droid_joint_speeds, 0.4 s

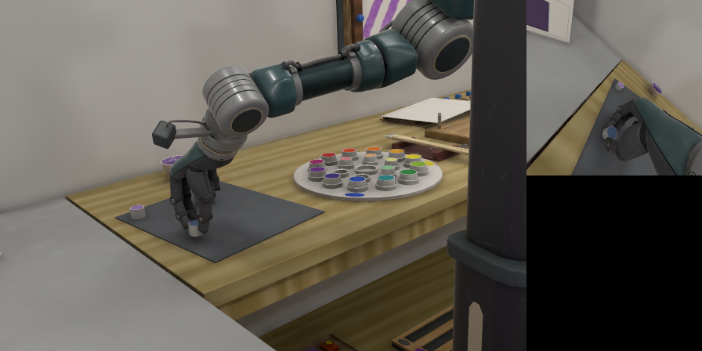R joints 31 1 -93 86 -6 -76 82, 342 209 33, 0 1 -100, 97 26 1, 17, tips 15 31 124, 24 64 125, 6 64 125, -10 40 63, -21 39 57. Torso joints 871. Base. Camera -471 439 372, 87 -37 -31, -41 -91 -7

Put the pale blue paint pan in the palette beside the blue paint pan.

[0.10, 0.36, 0.10, 0.56, 0.11, -0.23, -0.06, 0.97, 0.000, 0.000, 0.000, 0.000, 0.000, 0.000, 0.000, 0.000, 0.000, 0.000, 0.000, -0.009, 0.002, 0.000, -0.003, 0.000, 0.000, 0.000, 0.000]
